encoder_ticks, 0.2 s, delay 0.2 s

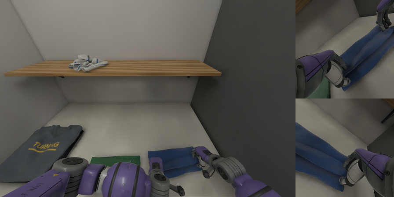R joints -7 37 -6 110 24 -48 14, 362 -281 837, 6 1 -100, 99 10 6, 31, tips 15 24 124, 21 70 125, 4 70 125, -12 71 122. L joints 49 15 -100 105 -1 -90 100, 307 -50 836, 6 0 -100, -100 -1 -6, 29, tips 14 -25 124, 21 -69 125, 4 -69 125, -13 -70 121. Torso joints 539. Base. Head 0 34. Camera 93 0 1452, 83 0 -56, 0 -100 0
1964,2464,1975,3297,2319,1501,2213,31,15,24,124,21,70,125,4,70,125,-12,71,122,2611,2223,911,3244,2036,1023,3183,29,14,-25,124,21,-69,125,4,-69,125,-13,-70,121,539,0,0,2048,2047,2438

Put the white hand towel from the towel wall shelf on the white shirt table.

1941,2470,1984,3317,2317,1489,2219,43,15,19,124,21,75,125,4,75,125,-12,76,122,2601,2221,912,3259,2040,1007,3181,42,15,-20,124,21,-74,125,4,-74,125,-13,-75,121,539,0,0,2048,2046,2438
